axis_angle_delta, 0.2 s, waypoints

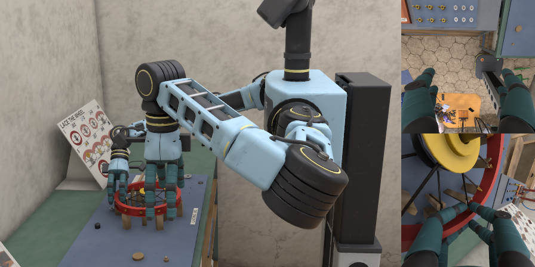R 579 -138 85, -6 68 -73, -14 72 68, 1, tips 19 -8 130, 19 8 130, -19 7 129, -19 -6 129. L 331 340 334, 0 0 -100, 0 -100 0, 112, tips 19 66 131, 19 -66 131, -19 -66 131, -19 66 131. Base. Camera 202 1058 683, 8 -95 -30, -100 -8 -2

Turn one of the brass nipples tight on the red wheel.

right position: 0.0 0.0 0.1; rotation: -0.78 -0.54 0.32 4.7; gripper: 0.0; thumb: 0.0 0.5 -0.2; index: 0.0 -0.8 -0.3; middle: 0.0 -0.8 -0.3; ring: 0.0 0.7 -0.3
left position: 0.0 0.0 0.0
base: 0.0 0.0 0.0
